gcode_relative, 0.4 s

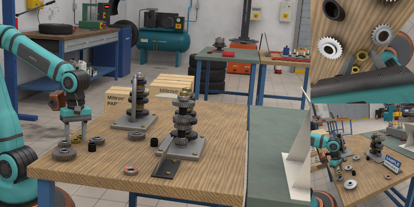R 364 -90 19, 0 0 -100, -76 -64 0, 53. Base. Camera 983 -1557 536, -20 95 -23, 97 22 5

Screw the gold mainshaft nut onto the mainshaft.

G91 G1 X0.3 Y0.6 Z-1.2
